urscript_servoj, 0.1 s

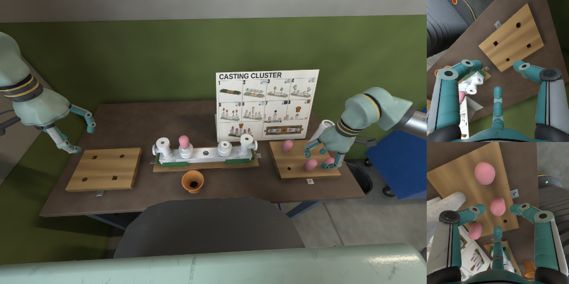R joints 72 75 -82 115 -129 101 57, 393 -403 106, 0 0 -100, -67 74 0, 51, tips 0 -34 147, 29 17 146, -29 17 147. L joints 97 70 -82 117 -127 127 86, 400 370 254, 0 0 -100, 11 99 0, 63, tips 0 40 146, 34 -19 146, -34 -20 146. Torso joints 435. Base. Head -3 53. Camera 99 -4 612, 60 -3 -80, -5 -100 0
servoj([1.2651, 1.3027, -1.4264, 2.0126, -2.2571, 1.7667, 1.0022]) # right
rq_move(164) # right
set_thumb([0.000, -0.034, 0.147]) # right
set_index([0.029, 0.017, 0.146]) # right
set_middle([-0.029, 0.017, 0.147]) # right
servoj([1.6865, 1.2234, -1.4311, 2.0345, -2.2104, 2.2161, 1.4996]) # left
rq_move(142) # left
set_thumb([0.000, 0.040, 0.146]) # left
set_index([0.034, -0.019, 0.146]) # left
set_middle([-0.034, -0.020, 0.146]) # left
set_torso([0.435])
set_base([0.000, 0.000, 0.0000])
set_head([-0.0460, 0.9225])

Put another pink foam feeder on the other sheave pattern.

servoj([1.2449, 1.2970, -1.4305, 2.0075, -2.2615, 1.7416, 1.0156]) # right
rq_move(163) # right
set_middle([-0.028, 0.016, 0.146]) # right
rq_move(143) # left
set_middle([-0.034, -0.019, 0.146]) # left
set_base([0.000, 0.000, 0.0002])
set_head([-0.0446, 0.9225])
